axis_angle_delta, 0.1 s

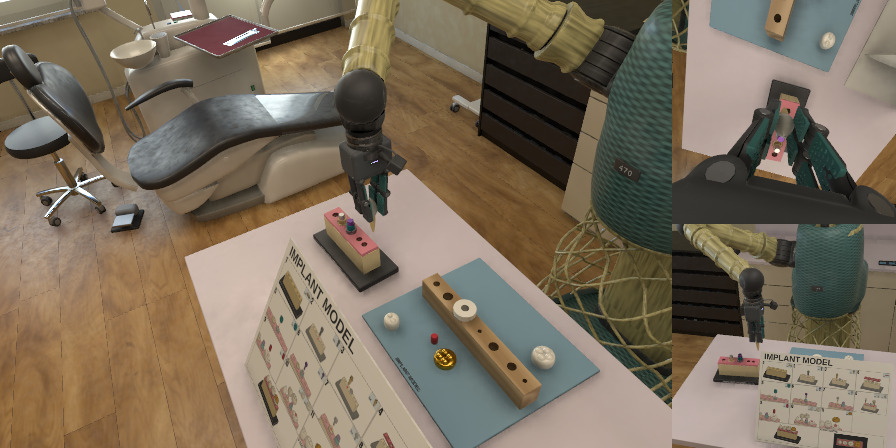R 718 -122 195, 0 0 -100, 99 12 0, 20. Base. Camera 982 545 794, -20 -72 -66, -92 37 -12

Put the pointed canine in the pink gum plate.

position: 1.5 -6.2 0.0; rotation: -0.49 0.58 0.65 0.7; gripper: 1.5
base: 0.0 0.0 0.0
